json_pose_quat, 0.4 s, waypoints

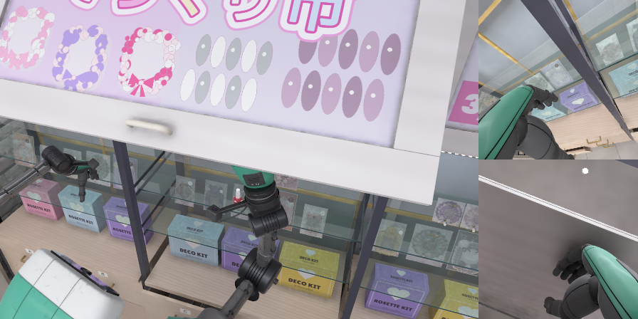R 195 -311 643, 66 19 72, -75 16 64, 36, tips 15 22 124, 21 72 125, 3 74 126, -13 73 122, -28 75 109. L 584 219 113, 0 0 -100, -100 0 0, 96, tips 15 12 123, 21 -106 124, 4 -106 125, -13 -107 122, -28 -104 102. Camera -388 -349 965, 81 4 -59, 6 -100 1
{"right": {"position": [0.195, -0.311, 0.643], "rotation": [0.685, 0.167, 0.331, 0.627], "gripper": 0.036, "thumb": [0.015, 0.022, 0.124], "index": [0.021, 0.072, 0.125], "middle": [0.003, 0.074, 0.126], "ring": [-0.013, 0.073, 0.122], "little": [-0.028, 0.075, 0.109]}, "left": {"position": [0.584, 0.219, 0.113], "rotation": [0.001, 0.707, -0.707, -0.001], "gripper": 0.096, "thumb": [0.015, 0.012, 0.123], "index": [0.021, -0.106, 0.124], "middle": [0.004, -0.106, 0.125], "ring": [-0.013, -0.107, 0.122], "little": [-0.028, -0.104, 0.102]}}

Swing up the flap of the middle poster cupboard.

{"right": {"position": [0.187, -0.309, 0.631], "rotation": [0.687, 0.168, 0.334, 0.623], "gripper": 0.041, "thumb": [0.015, 0.021, 0.124], "middle": [0.003, 0.083, 0.126], "little": [-0.027, 0.075, 0.109]}, "left": {"position": [0.580, 0.221, 0.115], "rotation": [0.001, 0.708, -0.707, 0.000]}}
